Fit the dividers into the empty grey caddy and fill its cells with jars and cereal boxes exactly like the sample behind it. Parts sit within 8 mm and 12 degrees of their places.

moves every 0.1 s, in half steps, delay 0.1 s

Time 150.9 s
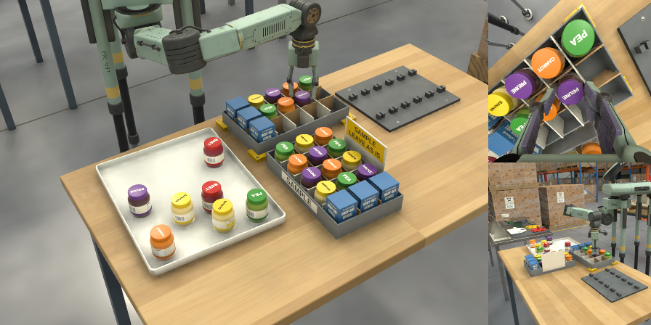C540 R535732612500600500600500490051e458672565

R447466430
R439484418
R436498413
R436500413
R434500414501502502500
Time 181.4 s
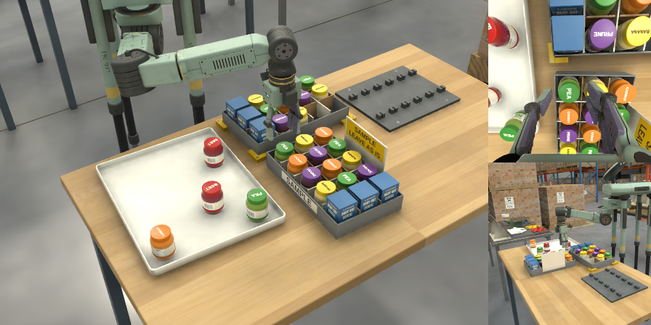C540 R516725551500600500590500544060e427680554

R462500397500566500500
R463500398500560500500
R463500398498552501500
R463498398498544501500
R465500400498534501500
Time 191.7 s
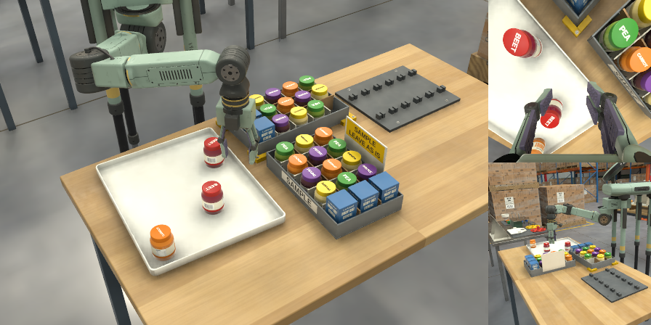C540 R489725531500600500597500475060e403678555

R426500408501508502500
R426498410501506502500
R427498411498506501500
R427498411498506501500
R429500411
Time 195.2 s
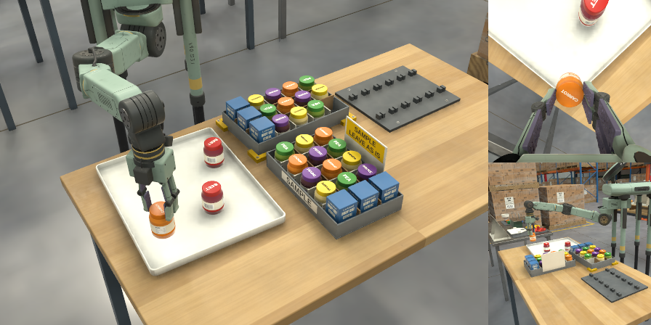C540 R447717479500600500594500467046e404678555

R566474580500490500500
R575492588500486500500
R575500588502482499500
R577498589502478499500
R575498588502476499500
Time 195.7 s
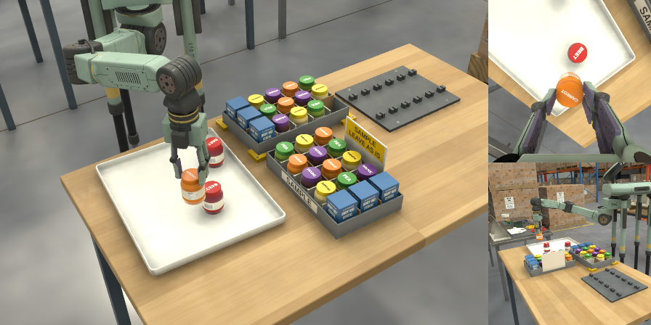C540 R465712499500600499598500479046e399673557

R577498589502474499500
R577498589502470499500
R577498587502468499500
R575498588500464500500
R577498587500460500500
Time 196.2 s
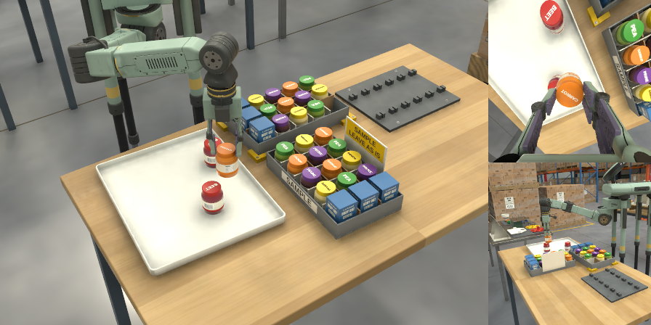C540 R484711522500600500600500504046e403672557

R575498588502456499500
R575498588502454499500
R575496588502452499500
R577496587500452500500
R574496586500452500500
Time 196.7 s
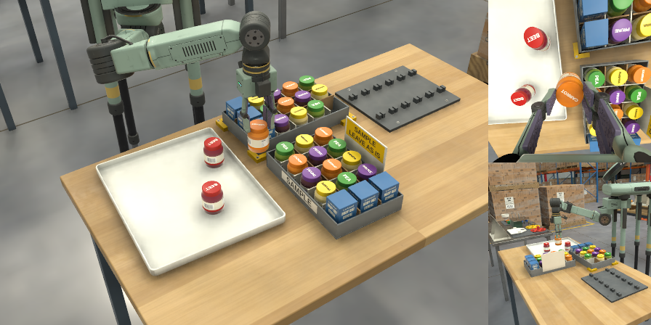C540 R503711545500600500590500543046e415672556

R575498588500452500500
R575498588502456499500
R577498589502460499500
R574498586500464500500
R574498586499466498500
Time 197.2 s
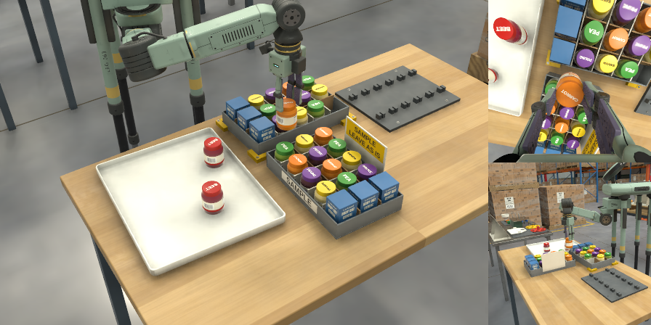C540 R523711567499600500567500574046e434672557

R575496588499468498500
R577496589502472499500
R575496588500476500500
R574498586499480498500
R574500586499482498500
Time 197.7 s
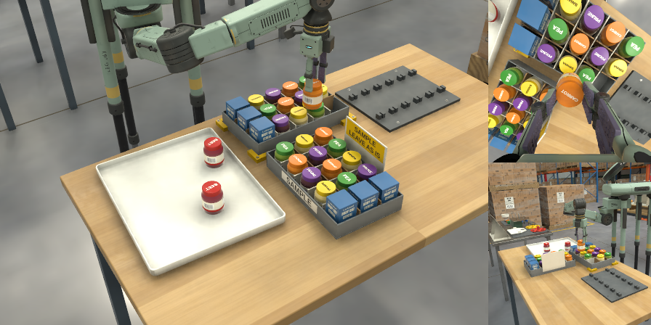C540 R542710590499600500546501589046e456671564

R569512581502484499500
R559532570500488500500
R542548548499492498500
R523550527
R507536508501498498500
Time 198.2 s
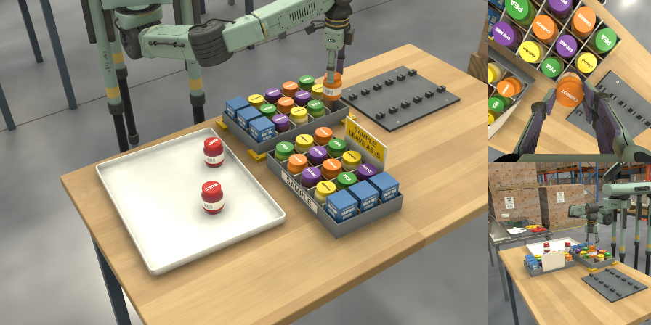C540 R556717607499600499536501593046e474673575

R501516502
hold
hold
R499510498
R501522496
R501534496
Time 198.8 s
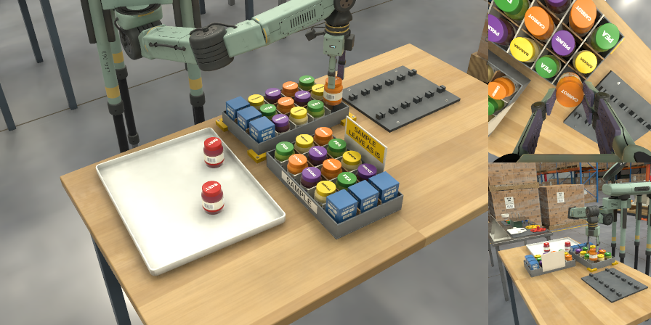C540 R557721608500600500535500594046e474676574

R501538498
R500540500
R500538500
R498536501
R500530500
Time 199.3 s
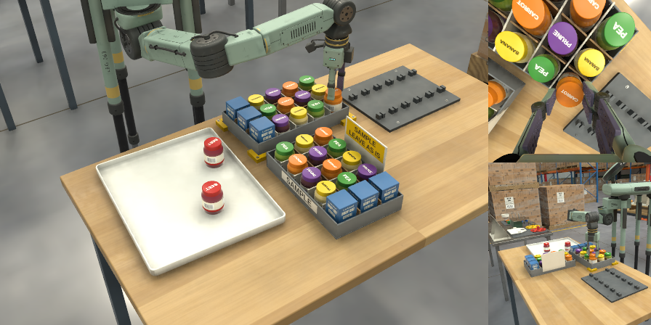C540 R557731607500600500535500594046e474681573

R500518500
hold
hold
R500500500
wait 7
R500500500500500500510
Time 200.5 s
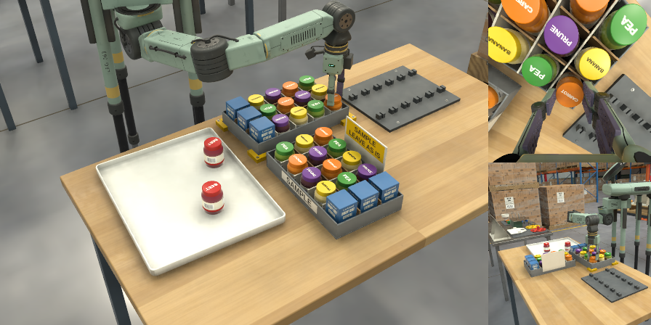C540 R557735607500600500535500594046e474683572

R500500500500500500505
hold
hold
R500496500
R500484500
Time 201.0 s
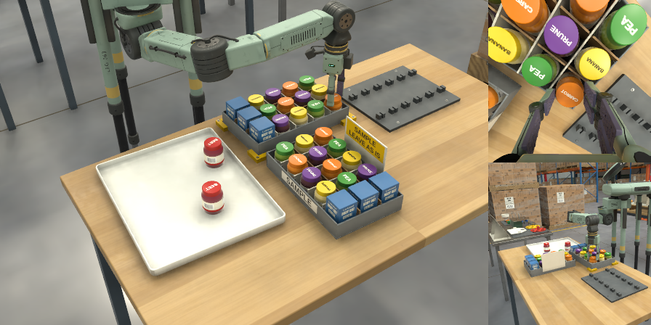C540 R557735607500600500535500594051e474683572

R500466500
R500440500
R500418500500500500540
R500406500500500500540
R501404502500500500540
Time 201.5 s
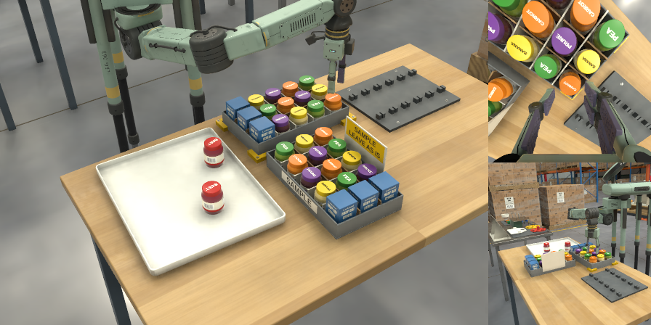C540 R557721607500600500535500594054e474677574

R501404502500500500540
R500412500501500502536
R500430500
R500456500
R500480500
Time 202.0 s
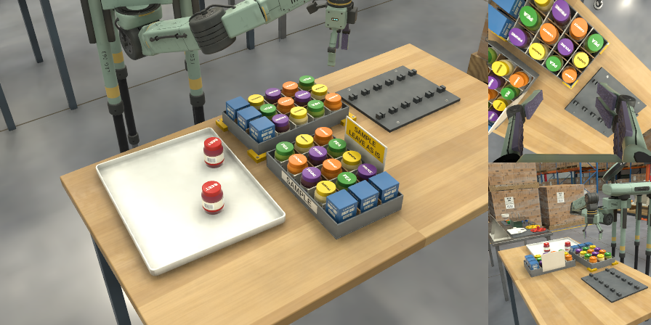C540 R557700607500600501535500594095e475667580

hold
R500500500
hold
hold
hold
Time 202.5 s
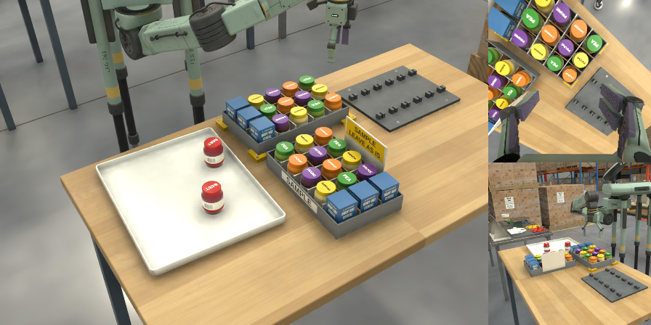C540 R557698607500600500535500594100e475665580

hold
hold
hold
hold
hold
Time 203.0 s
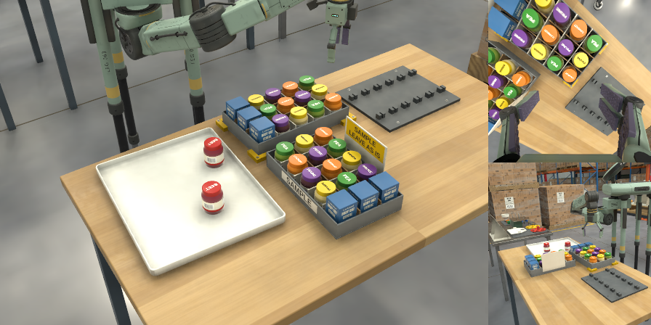C540 R557698607500600500535500594100e475665580

done
